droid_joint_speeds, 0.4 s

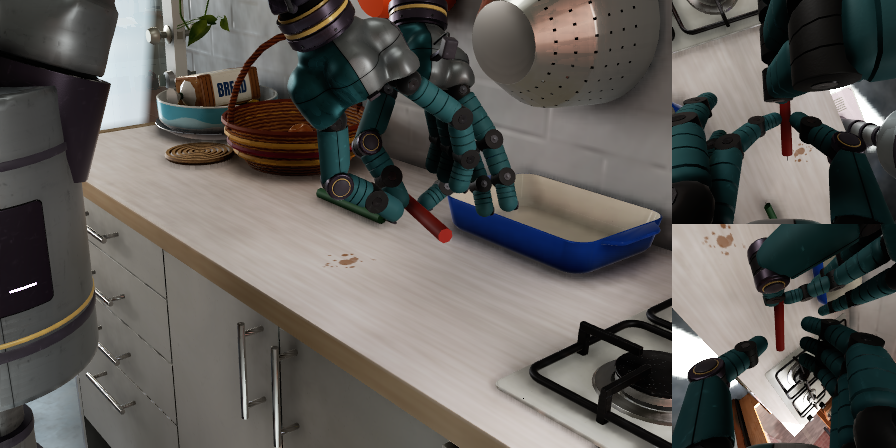R joints -51 54 0 110 17 2 -36, 440 465 182, 14 51 -85, 32 79 53, 56, tips 0 -44 232, 37 41 234, 0 41 234, -37 41 234. L joints -56 -54 -93 128 117 -47 -118, 377 523 142, 34 -29 -89, -40 -90 14, 13, tips 0 25 232, 37 -123 233, 0 -16 234, -37 -123 233. Torso joints 238. Camera 1170 -221 501, -74 57 -35, 61 79 0

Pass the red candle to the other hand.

[-0.01, 0.03, 0.00, -0.02, 0.00, -0.01, 0.00, 0.72, 0.000, 0.000, 0.000, 0.000, 0.000, 0.000, 0.000, 0.000, 0.000, 0.000, 0.000, 0.000, 0.00, 0.00, 0.00, 0.00, 0.00, 0.00, 0.00, 1.00, 0.000, 0.000, 0.000, 0.000, 0.000, 0.000, 0.000, 0.000, 0.000, 0.000, 0.000, 0.000, 0.000]
